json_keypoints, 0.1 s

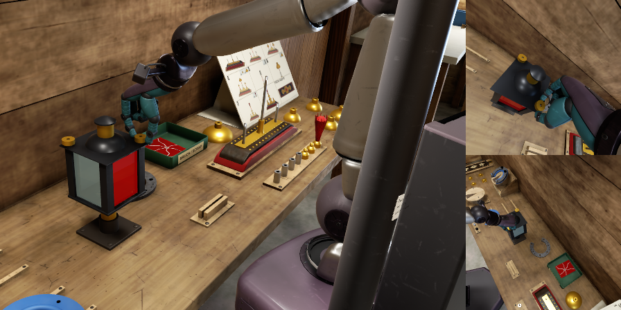R 484 140 232, 0 0 -100, 96 27 0, 15, tips 14 25 124, 16 66 125, 7 45 70, -10 42 61, -21 40 56. Camera -295 596 665, 65 -60 -46, -64 -76 8
{"arm": {"points": [484.1, 139.9, 352.0, 467.3, 135.1, 232.0, 501.3, 144.5, 232.0], "thumb": [14.2, 24.9, 124.1], "index": [15.9, 65.8, 125.2], "middle": [6.8, 44.6, 69.9], "ring": [-9.6, 41.9, 61.5], "little": [-21.1, 40.4, 55.8]}}

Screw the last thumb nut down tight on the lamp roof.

{"arm": {"points": [484.4, 139.9, 352.1, 468.8, 135.4, 232.1, 500.1, 144.1, 232.1], "thumb": [1.9, 27.9, 124.1], "index": [27.2, 62.6, 125.1], "middle": [6.8, 44.5, 69.5], "little": [-21.4, 40.4, 55.6]}}
